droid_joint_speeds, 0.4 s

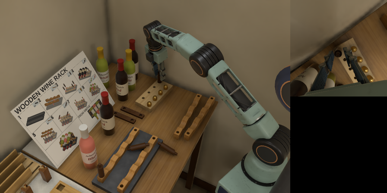R joints -7 54 -23 56 9 71 82, 679 -85 81, 0 -18 -98, -100 2 0, 36. Torso joints 307. Base. Camera -145 724 1070, 53 -47 -71, -65 -76 0

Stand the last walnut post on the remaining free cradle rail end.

[0.00, 0.00, 0.00, 0.00, 0.00, 0.00, 0.00, 0.91, 0.000, 0.000, 0.000, 0.000]
